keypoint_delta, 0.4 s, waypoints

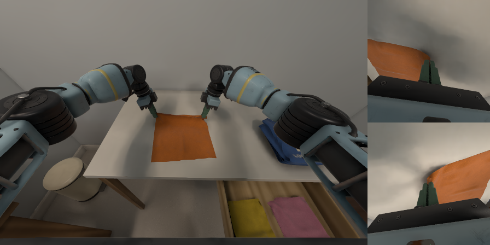R 102 418 459, -23 97 -7, 2 -7 -100, 2. L -145 420 462, 26 96 -9, 0 9 100, 2. Base. Head 0 46. Camera 1291, 0 72 70, 100 0 0

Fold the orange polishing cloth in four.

R504482474499499517501501508 L503475464498499511500502520 B500500500 E500500
